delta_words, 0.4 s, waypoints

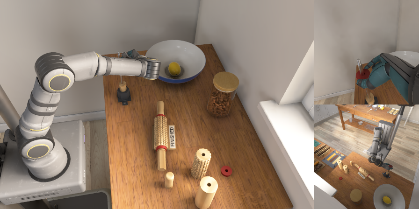R -137 708 829, -78 57 25, 31 0 95, 20, tips 13 16 104, 13 60 105, 5 37 53. Base. Camera 924, 1 76 65, 100 -1 0

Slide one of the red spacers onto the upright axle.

R down 77 tipaway 0 close 15t501513497i501488497m500500500 B500500500
